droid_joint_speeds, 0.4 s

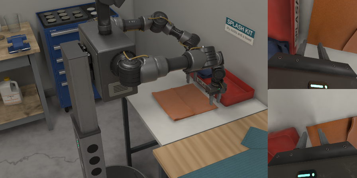R joints 89 3 -127 57 -57 18 60, 626 -132 885, 0 1 -100, -100 1 0, 38. L joints 88 2 -128 56 -57 19 -121, 629 131 885, 0 0 -100, -100 2 0, 38. Torso joints 821. Base. Camera -326 -1337 1990, 29 78 -56, 92 -38 -5

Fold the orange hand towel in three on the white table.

[-0.19, -0.12, 0.03, -0.39, -0.04, 0.03, -0.21, 0.66, -0.18, -0.13, -0.01, -0.41, -0.01, 0.07, -0.19, 0.65, 0.000, 0.000, 0.000, 0.000]
